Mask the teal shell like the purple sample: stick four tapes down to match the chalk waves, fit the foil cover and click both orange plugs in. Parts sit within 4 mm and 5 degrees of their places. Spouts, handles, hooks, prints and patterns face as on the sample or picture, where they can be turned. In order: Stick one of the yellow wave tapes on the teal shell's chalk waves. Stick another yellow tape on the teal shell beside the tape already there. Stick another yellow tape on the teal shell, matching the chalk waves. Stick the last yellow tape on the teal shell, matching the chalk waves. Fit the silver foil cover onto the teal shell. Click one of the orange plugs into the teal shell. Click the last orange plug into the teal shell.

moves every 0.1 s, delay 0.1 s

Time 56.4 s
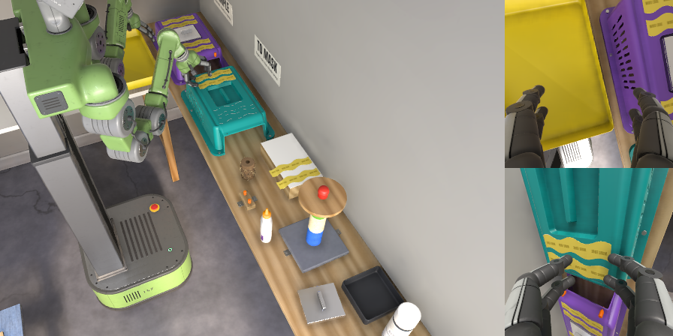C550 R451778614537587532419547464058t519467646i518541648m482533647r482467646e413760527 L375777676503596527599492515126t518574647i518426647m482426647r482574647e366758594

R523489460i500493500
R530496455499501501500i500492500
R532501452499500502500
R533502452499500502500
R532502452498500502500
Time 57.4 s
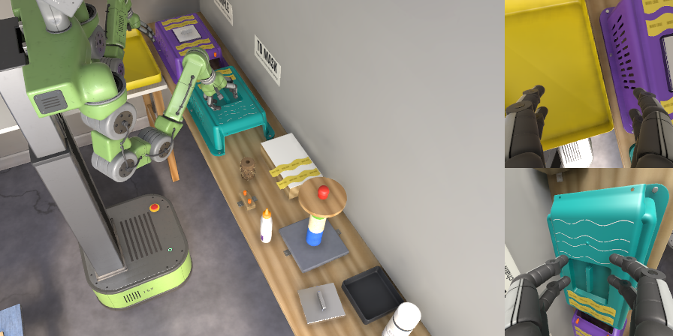C550 R478775570533590530417542464060t519462646i518539647m482537647r482462646e421765501 L375777676503596527599492515126t518574647i518426647m482426647r482574647e366758594

R532502453498500502500
R532501452
R531502452499500501500
R530503452499500502500
R530504452499501502500
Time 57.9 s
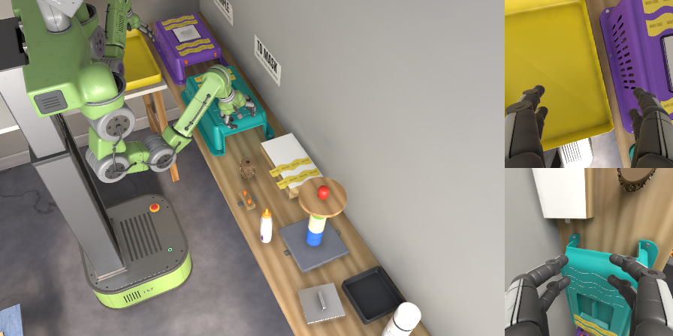C550 R495776545530591529416540463060t519462646i518539647m482537647r482462646e425765492 L375777676503596527599492515126t518574647i518426647m482426647r482574647e366758594

R530504451499501501500
R530504451499500501500
R529504452498500501500
R528504454498501501500
R526503456499501501500
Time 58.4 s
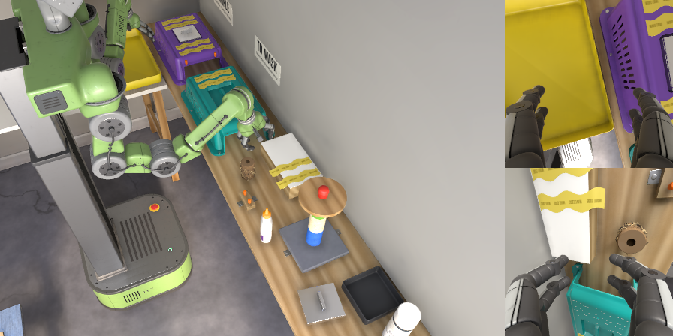C550 R511778517527592527415536462060t519462646i518539647m482537647r482462646e433762484 L375777676503596527599492515126t518574647i518426647m482426647r482574647e366758594

R521502464499500501500
R515502474
R508501486
hold
hold
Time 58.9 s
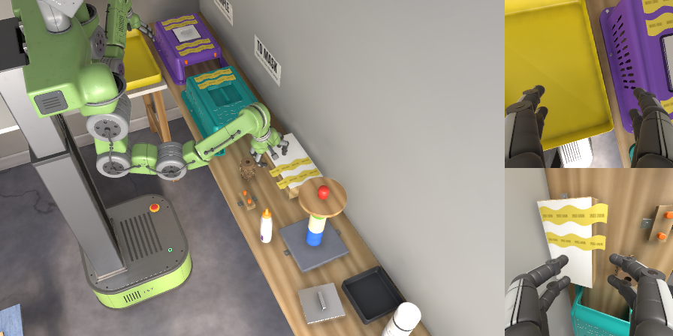C550 R519780504525593526414534462060t519462646i518539647m482537647r482462646e438760480 L375776676503596527599492515126t518574647i518426647m482426647r482574647e366758594

hold
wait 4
R499500500
hold
hold
hold
